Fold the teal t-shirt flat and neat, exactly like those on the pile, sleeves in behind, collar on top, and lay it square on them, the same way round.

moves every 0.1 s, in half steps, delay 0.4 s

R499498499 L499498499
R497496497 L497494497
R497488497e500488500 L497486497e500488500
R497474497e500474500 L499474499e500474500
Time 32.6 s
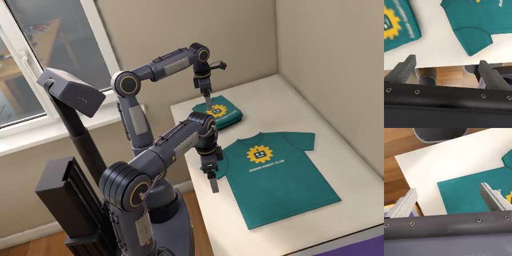C537 R477702440500600500495500600110e434630376 L479694544500600500505500400110e411634505

R499462499e500462500 L499462499e500462500
R499452499e500458500 L498452496e500458500
R499446499e499458499 L498444496e500458500
R498450496e499460499 L499450499e500460500
R498454496e499458499 L499454499e500458500
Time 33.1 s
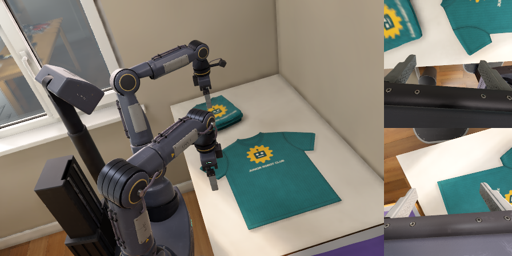C537 R477697440500600500494500600110e434625376 L479690544500600500505500400110e411629505

R497458497e500458500 L497458497e500458500
R499462499e501458501 L497460497e500458500
R499460499e501458501 L497458497e500458500
R499458499e500458500 L499456499e500458500
R499454499e500456500 L499454499e500456500
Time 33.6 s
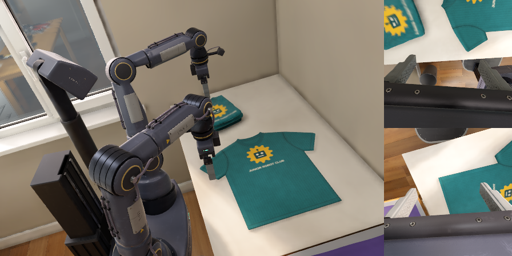C537 R477684440500600500494500600110e434614376 L479677544500600500505500400110e411618505

R497454497e499456499 L497454497e500456500
R497458497e500458500 L498456496e500458500
R497458497e500458500 L497456497e500458500
R499456499e500458500 L497456497e500458500
R499458499e500458500 L497458497e500458500
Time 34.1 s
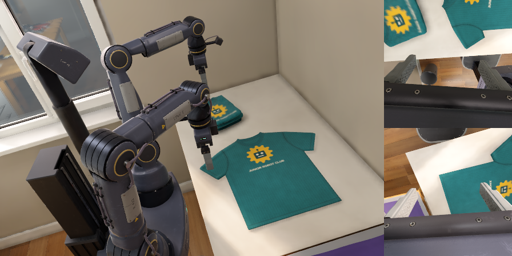C537 R477673440500600500494500600110e434603376 L479666544500600500505500400110e411606505

R497462497e500458500 L497460497e500458500
R498468496e500458500 L499466499e500458500
R498478496e500468500 L499478499e500468500
R497490497
hold
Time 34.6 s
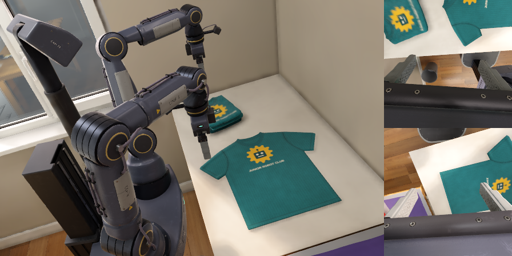C537 R477662440500600500494500600110e434592376 L479655544500600500505500400110e411595505

hold
hold
hold
B501504496
B505515487
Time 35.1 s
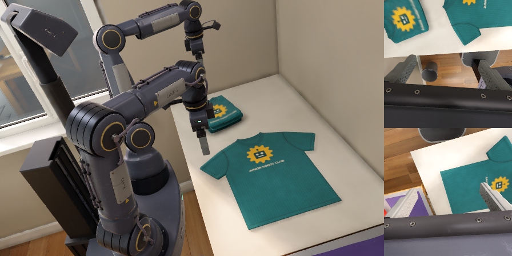C537 R477660440500600500494500600110e434588376 L479652544500600500505500400110e411591505

B510529474
B516542462
L502502507 B519551454
B520554452
B521554451
B519549456
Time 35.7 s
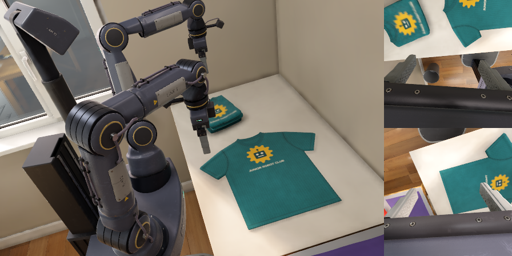C537 R480659443500600500500500600110e434588385 L487652547500600500500500400110e420591515

B514539465
B509527476
B504513488
hold
hold
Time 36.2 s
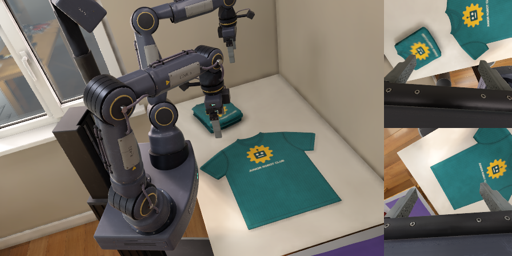C537 R493660458500600499516501599110e436588406 L517652560499600500483500401110e444591537

hold
hold
hold
hold
hold
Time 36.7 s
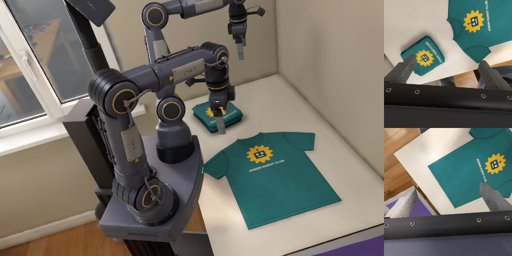C537 R494659459500600500520500598110e436588409 L522652560500600500480500402110e447591539

R498504490500498500500 L510506480500498500500
R501512484500496500496 L523516462500496500496
R502516480500494500500 L530522452500494500500
R502516480501494499493 L530520452500494500493
R500518482500494500500 L531522450500494500500
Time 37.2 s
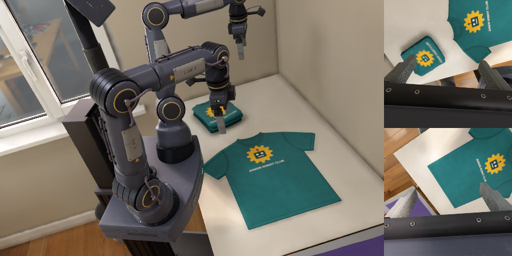C537 R495660460500600500519500598110e437588409 L522652561500600500480500402110e447591539

R500518482500494500500 L533524449501494499500
R502520480500494500500 L531526450501494499500
R500522479500492500495 L533526446499494499495
R502524480500492500500 L531528447499492499500
R502526480500494500497 L533530446500492500497
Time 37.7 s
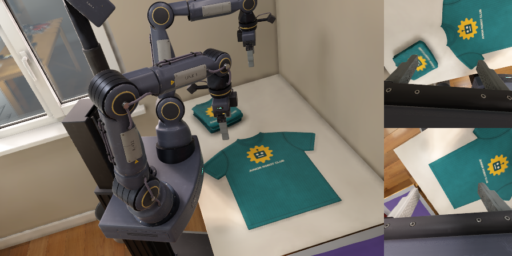C537 R496664455500600500514500599103e437588407 L531658548499600500486500401103e455593540

R502526480501494499500 L533530446500494500500
R500528482501492499497 L533532446500494500497
R500530482500492500500 L531534445500492497500
R500530482500492500497 L532536443500492497497
R500532482500492500500 L532536443500492500500
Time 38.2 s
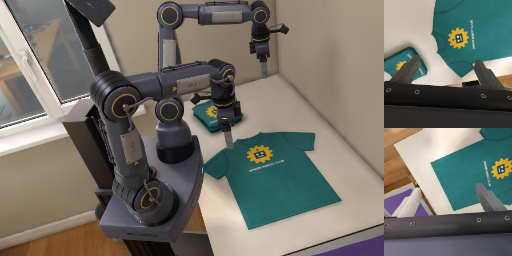C537 R497671450499600500508500600095e438588405 L541667535499600500492500400095e465595540

R502534480499494499497 L531536445500492500497
R500536482499494499500 L531538445499492499500
R502536483501492499497 L530540443499492499497
R502536483501492499500 L530542443500492500500
R502538483500492500497 L530542443501492499497
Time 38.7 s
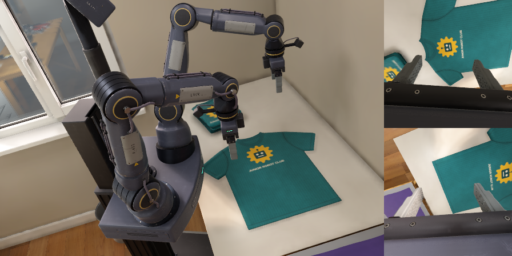C537 R498680446499600500500500600086e440588405 L550676520499600500499500400086e477598536

R501538484500492500500 L528542445501492499500
R499540486500492500497 L525544445499492499497
R499540486500492500500 L525544445499492499500
R499542486500492500497 L525546445500492500497
R502542486500492500500 L524546446500492500500
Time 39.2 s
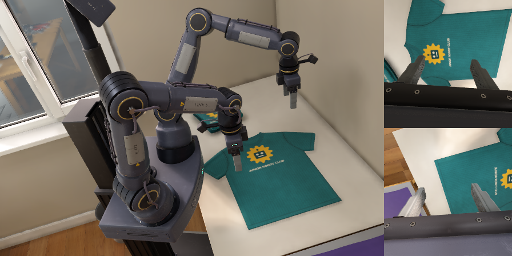C537 R499690441500600500494500600080e443589405 L558688505500600500507500400080e490604530

R502544486500492500497 L523546445500492500497
R501544487501492499500 L523546445500492497500
R499542489501492499497 L521544449500492497497
R498542490499492499500 L519546449500494500500
R500542492499494499497 L519546449500494500497
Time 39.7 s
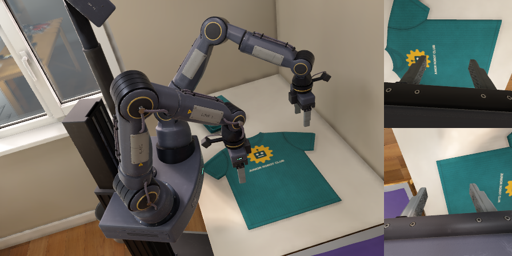C537 R500701438499600500486500599071e450591407 L566700491499600500514500401071e502612521

R501544490500496500500 L517546451
R499546489500498500497 L517548451499498499497
R498548490 L516550452
R498548493 L516550452
R500548494 L515548454
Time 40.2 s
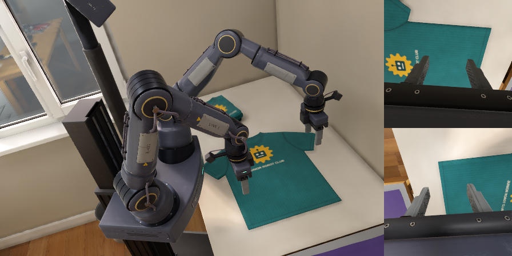C537 R500713435500600500480500598065e458594410 L572713478499600501520501402065e511621510

R500550492500500500495 L513550455501500499495
R500550492 L512550460
R498552493501500499497 L511550458499500499497
R498550496 L511548461499500499500
R498548496 L509548463
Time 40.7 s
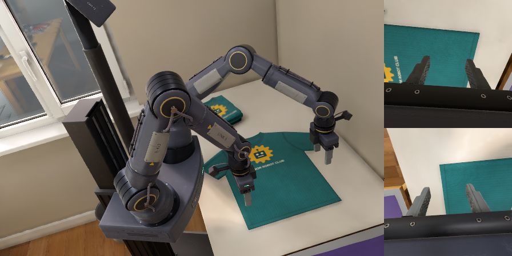C537 R501726433500600500479500598057e468600414 L576726465499600500521500402057e517633500

R500548497 L508548464
R500548494500500500496 L508548464500500500496
R498546496 L508544467
R500544497 L505542470
R500526500 L502524483
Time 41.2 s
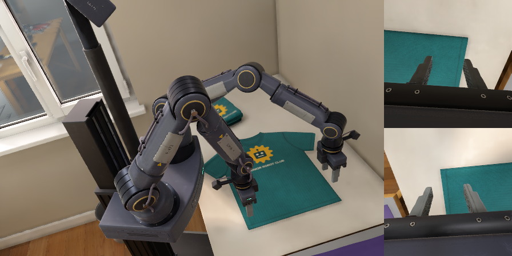C537 R501740431500600500479500598054e479608418 L580740455500600500521500402054e521647491

L498508493
R497498500
hold
L499498501
hold
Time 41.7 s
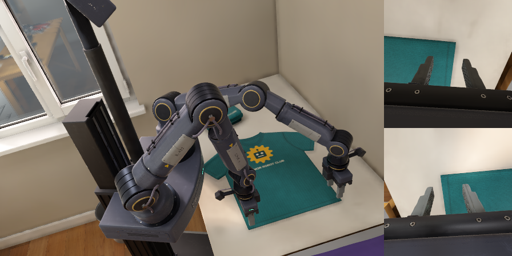C537 R501750431500600500479500598050e485615421 L582750448499600500521500402050e522657485

L499496501
R497498500
hold
hold
hold
R499506501 L499506504
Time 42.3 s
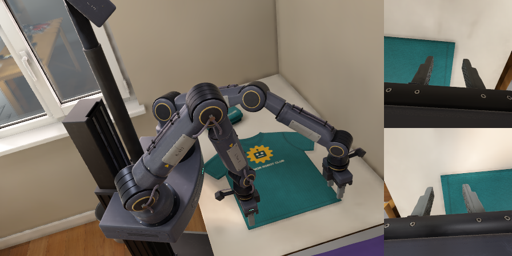C537 R501750431500600500479500598050e485615421 L582750448500600500521500402050e522657485

R499514504500500500496 L499514507500500500496
R497520506 L500520508
R496522507500500500494 L499522507499500499494
R499522507 L499522507
R499522507 L502522507
R499522507 L502522507
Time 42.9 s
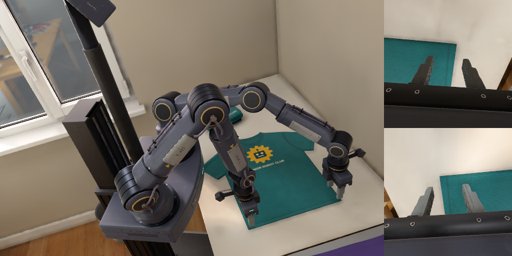C537 R501752431500600500479500598048e487617423 L582752449500600500521500402050e522659486

R497522506499500499496 L499522507500502500496
R497520506 L499520507
R497518506 L500518506
hold
R499502501 L499502501
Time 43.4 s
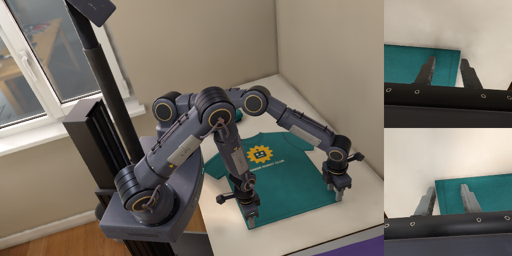C537 R501759433500600500479500598040e490622427 L583759450500600500520500402040e523663486

hold
hold
R497500500 L497500500
R499502499
R499502499 L497500500
L497500500
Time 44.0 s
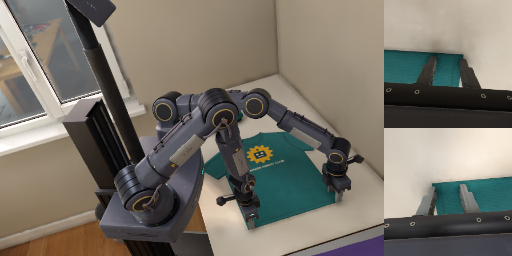C537 R501761434500600500479500598040e491625429 L583761451500600500520500402040e523665487

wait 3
R497502500 L497502500
hold
R499502501 L497502500
hold
hold
R497502500500500500495 L497502500500500500495
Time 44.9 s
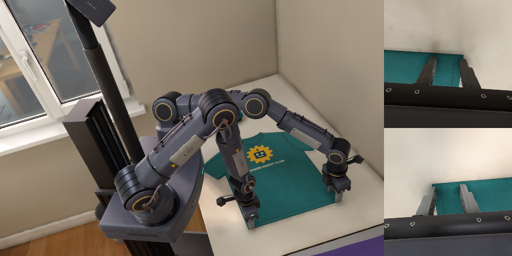C537 R501762434500600500479500598040e492625429 L583762451500600500520499402040e523666486

hold
hold
hold
hold
hold
R499502499501502501495 L497502500501500499495
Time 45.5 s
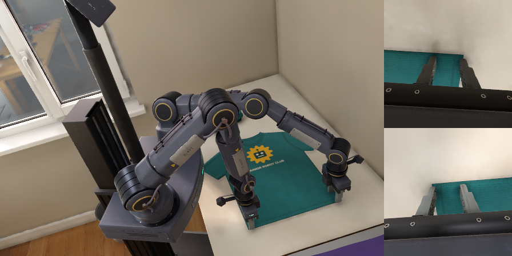C537 R501762434501600499479501598040e491625429 L583762451500600499520499402035e523666486

hold
R497502500500500500500
hold
R497502500500500500495 L497502500500500500495
hold
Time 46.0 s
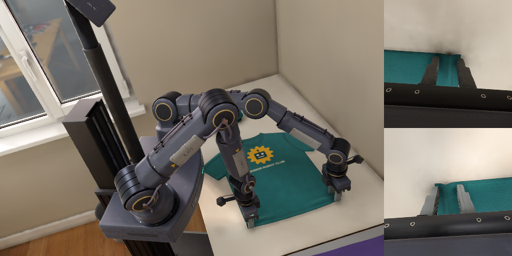C537 R501762434500600500480500598030e492625428 L583762451501600500520500402030e523666486

R497502500500500500497 L497502500500500500497
hold
R497502500500500500497 L497502503500500500497
hold
hold
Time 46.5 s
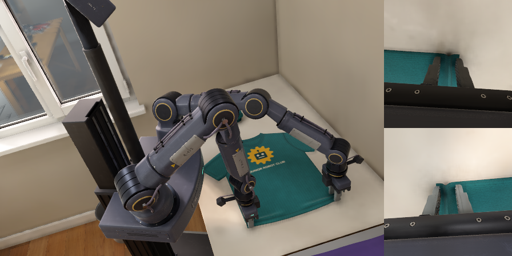C537 R501762434500600500480500598023e492625429 L583762451501600500520500402023e523666486

L497502500
R499502499501500501495 L497502500500500500495
hold
R497502500500500500500
hold
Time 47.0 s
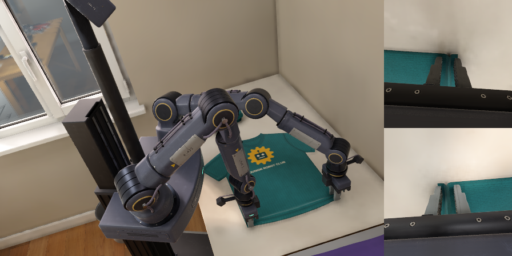C537 R501762434501600500480500598020e492625429 L583762451501600500520499402020e523666486

R497502500500500500495 L496502502501500501495
hold
R497502500500500500497 L497502500500500500497
hold
R499502501500500500497
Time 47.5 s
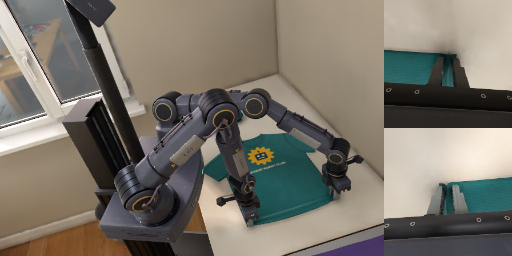C537 R501762434500600500480500598011e492625429 L583762451500600500520500402011e523666486

hold
L497502500500500500495
hold
hold
hold
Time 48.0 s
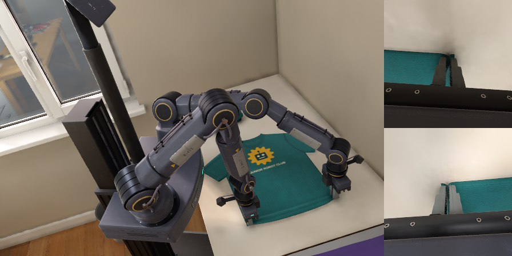C537 R501762434500600500480500598004e492625429 L583762451500600500520499402006e523666486

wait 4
R499490499 L497490500
R497476497 L496478499
R496466496 L496466496e500480506
R496462496 L494460497e502478507
R496462496 L497460497501498501500
R497462497 L496462496
R497466497500500503500 L496464496
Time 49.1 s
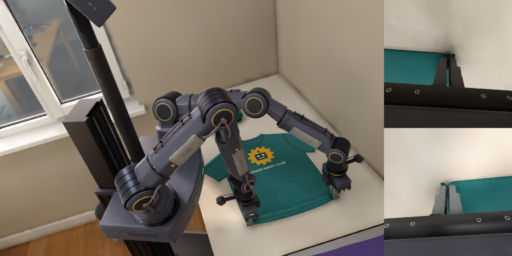C537 R501759433500600500480500598004e489622427 L583759451500600500520499402004e523663487

R497470497 L496468499
R497482497 L497480500
hold
hold
hold
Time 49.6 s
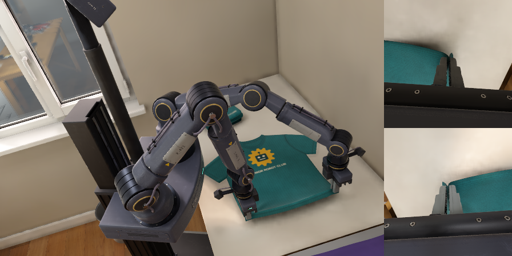C537 R500749433499600500479500598004e484614422 L582749450500600500521500402004e522656488

R499498499
hold
L496498499
hold
hold
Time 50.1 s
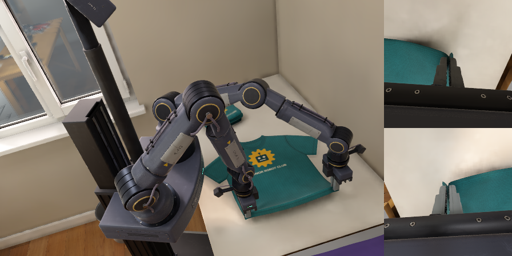C537 R500748432499600500479500598004e483613422 L582748450500600500521500402004e522656488

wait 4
R499482499 L497484497497500497500
R497466497 L497466497494500497500
R497458497 L497454495491500498500
R497456495 L497454495491500498500
R497456495 L497456495490500499500
R497454495 L497454495490500499500
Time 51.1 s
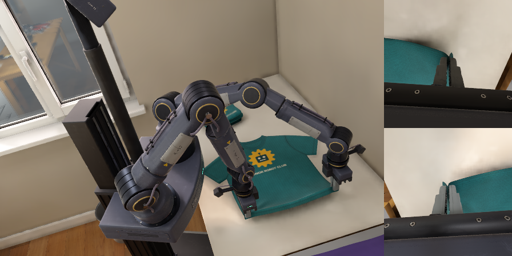C537 R500745432499600500480500598004e481610420 L582746449501600499521499402004e522652489

R498452496 L498452496491500498500
R498450493500500497500 L497450495490500496500
R498450493 L497448492489500498500
R498450493 L498448493489500498500
R498448493 L498446493490500499500
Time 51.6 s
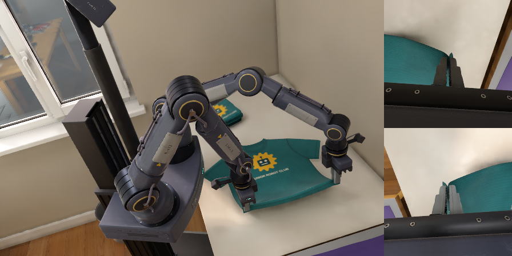C537 R500734431499600500480500598004e472602415 L582734448502600491521490403004e520643494

R497448492 L498446493489500498500
R497448492 L497446492489500498500
R497446492 L497444492489500498500
R498446490 L498444490489500498500
R498444490 L499444489489500498500
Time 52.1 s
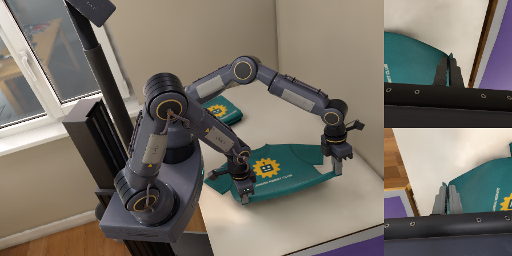C537 R500721429500600500480500598004e460596408 L582721446504598481521481404004e518635499

R498444490 L498444490489502498500
R498446490 L498444490487502496500
R499444489 L498442490487500496500
R498444490 L498444490489500498500
R498444490 L498442490491500498500e495490512
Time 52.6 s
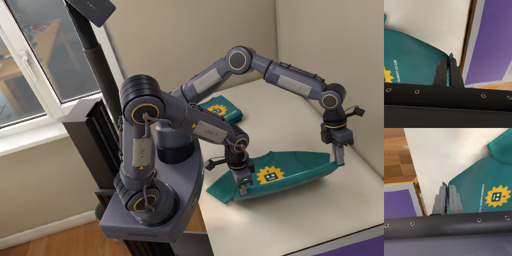C537 R500706426501600500479500598004e448591402 L582707444506596472520471407004e515629503

R499446489 L499444489491500498500
R499444489 L499444489490500499500
R498446487 L499444489490500499500
R498446487 L498444487490500496500
R498446487 L498444487490500496500
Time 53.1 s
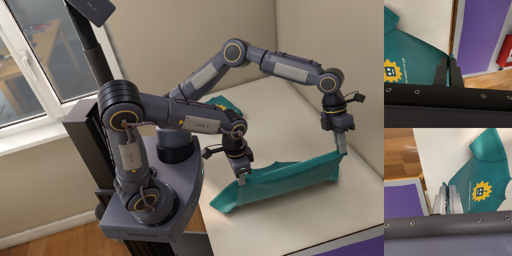C537 R500692423500600500479500598004e439590396 L582692441508592462519461410004e513624507

R498446487 L498446487490500499500
R499446486 L499446486490500499500
R499448486 L499448486491500498500
R498448487 L499446486490500496500
R498450487 L496448486490500496500
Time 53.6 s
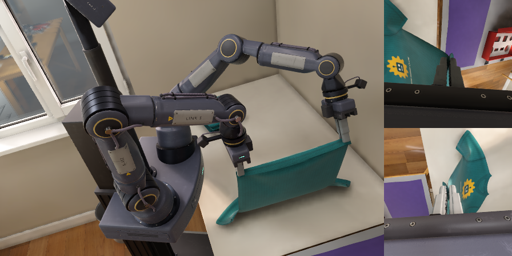C537 R500677420500600500479500598004e431590392 L582677438510588454518453413004e511621508

R499450486 L498448487491500498500
R499452486 L499452486491500498500
R499452486 L499452486490500499500
R498454487 L498452487491500498500
R498456487 L498454487491500498500
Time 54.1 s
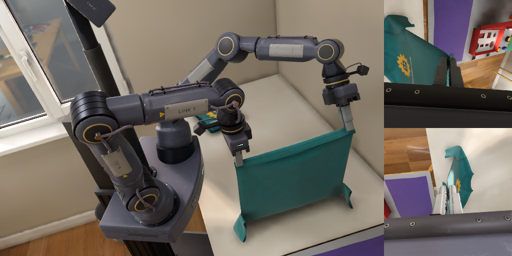C537 R500664416500600500479500598004e427590390 L582664434512584447517446418004e509619507

R498456487 L498456487491500498500
R499458486 L499458486493500499500
R499460489 L499458486493500499500
R499464489 L498464487493500499500
R498476493 L498476496
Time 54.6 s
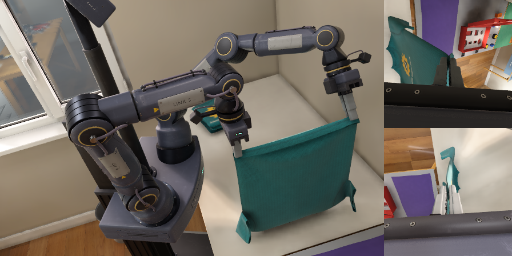C537 R500652413500600500480500598004e425590388 L582652430513580441516440422004e509619504

hold
hold
hold
L497498500
R497498503
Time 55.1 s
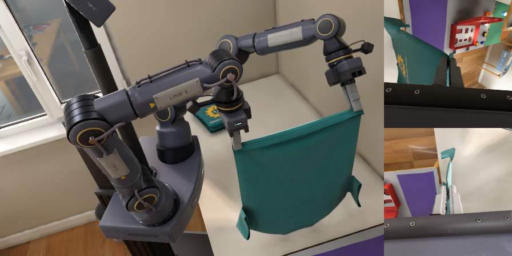C537 R501643410500600500480500598004e425590388 L583644427513577437516436425004e509620501

hold
hold
R496500502
hold
hold
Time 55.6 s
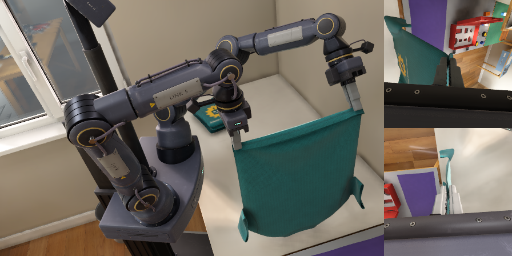C537 R501644410500600500480500598004e425590388 L583644427514577437516436425004e509620501

hold
R495508514 L495508514
R493518526 L492518527
R491524534 L491522534
R492524536 L491524534
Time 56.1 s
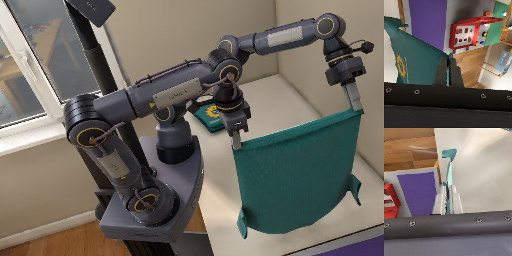C537 R500644410500600500480500598004e425590388 L583644427514577437516436425004e509620501

R491526537 L491528534
R491526534 L491528537
R489530536 L489528539
R489530536 L491528537
R489530539 L491530537
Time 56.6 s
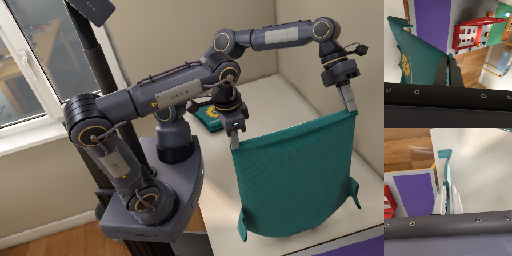C537 R499649417500600500480500598004e426590389 L581649434514577437516436425004e506616512

R491532537 L489532539
R489534539 L488532540
R489532539 L489532539
R488534540 L489534539e495502536
R491534540 L489534539e495504536
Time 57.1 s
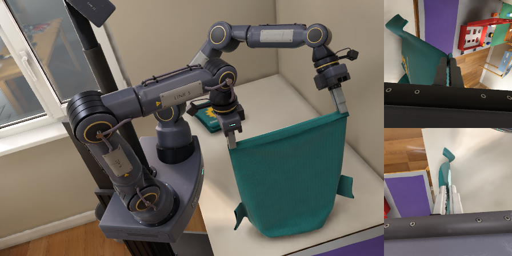C537 R497657427500600500480500598004e428589391 L579658444514577437516436425004e503614522

R491534540 L489534542
R488536540 L488536540
R488536540 L489536542
R488536540e517498529 L491536540
R489536542 L491536540
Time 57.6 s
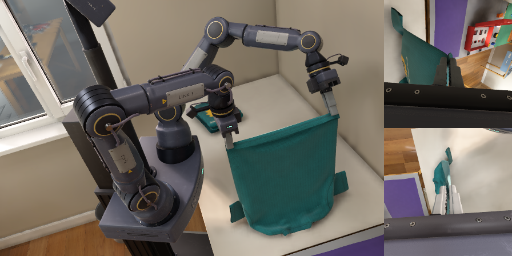C537 R495667437500600500480500598004e432589395 L577667454514577437516436425004e501613531

R489536539 L489536539
R491536537 L488536537
R491536537 L488536537
R489536539 L489534539
R488536537 L489534539
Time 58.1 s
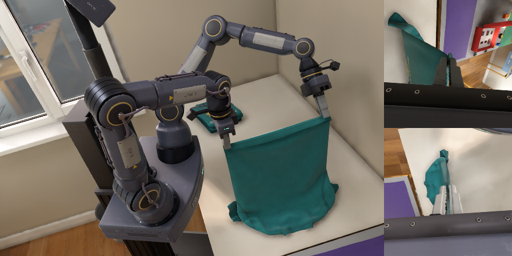C537 R493677448500600500479500598004e437588402 L575677465514577437516436425004e499614538

R489536536 L491536537
R489536536 L489536536
R489536536 L491536534
R491536534 L489536536
R492534533 L491536534
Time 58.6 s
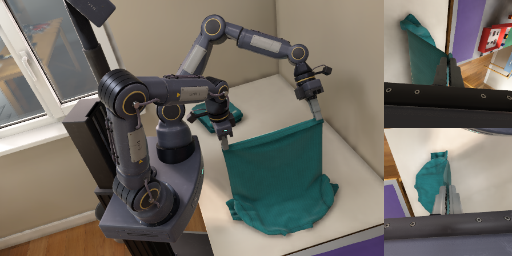C537 R490687458500600500480500598004e443589411 L573687476514576437516436425004e497616545

R492534533 L490534532
R490534532 L492532530
R490532529 L490532529
R490530529 L490532529
R492528527 L492528527
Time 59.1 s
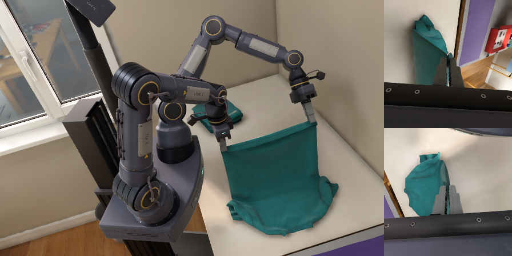C537 R488697468500600500479500598004e449591421 L571697485514576437516436425004e497619550

R493530526 L493528526
R493528523 L493526523
R494516513 L494514513
L496504504
hold
